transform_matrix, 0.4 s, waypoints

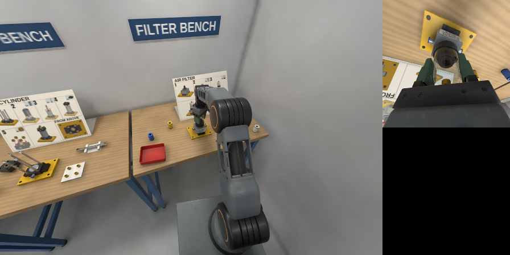R 604 7 120, 0 1 -100, -67 74 0, 50. Camera 20 154 659, 69 -11 -72, -16 -99 0
matrix: -0.744 -0.668 0.003 0.604 -0.668 0.744 0.006 0.007 -0.007 0.002 -1.000 0.120; gripper: 0.050

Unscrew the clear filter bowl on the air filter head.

matrix: 0.041 -0.999 0.007 0.602 -0.999 -0.041 -0.001 0.006 0.001 -0.007 -1.000 0.120; gripper: 0.040
